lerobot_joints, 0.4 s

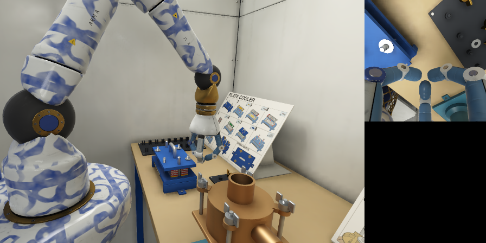R joints -9 23 -13 118 8 40 75, 454 -16 956, 0 0 -100, 10 -100 0, 11, tips 0 -15 133, 11 6 132, -11 6 132. Torso joints 575. Base. Camera 53 -462 1232, 56 79 -25, 82 -57 2
{"j1.pos": -8.9, "j2.pos": 22.7, "j3.pos": -13.2, "j4.pos": 118.2, "j5.pos": 8.2, "j6.pos": 40.2, "j7.pos": 74.7, "grip.pos": 8, "thumb_x.pos": 0.0, "thumb_y.pos": -14.5, "thumb_z.pos": 133.0, "index_x.pos": 11.3, "index_y.pos": 6.2, "index_z.pos": 132.3, "middle_x.pos": -11.1, "middle_y.pos": 6.4, "middle_z.pos": 132.2, "t1.pos": 575.1, "forward.pos": 0.0, "left.pos": 0.0, "turn_left.pos": 0.0}

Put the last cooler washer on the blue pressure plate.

{"j1.pos": 2.8, "j2.pos": 36.1, "j3.pos": -8.5, "j4.pos": 104.3, "j5.pos": 7.6, "j6.pos": 40.1, "j7.pos": 52.3, "grip.pos": 24, "thumb_x.pos": 0.0, "thumb_y.pos": -25.2, "thumb_z.pos": 132.4, "index_x.pos": 21.6, "index_y.pos": 12.5, "index_z.pos": 132.5, "middle_x.pos": -21.9, "middle_y.pos": 12.9, "middle_z.pos": 132.4, "t1.pos": 575.2, "forward.pos": 0.0, "left.pos": 0.1, "turn_left.pos": 0.0}
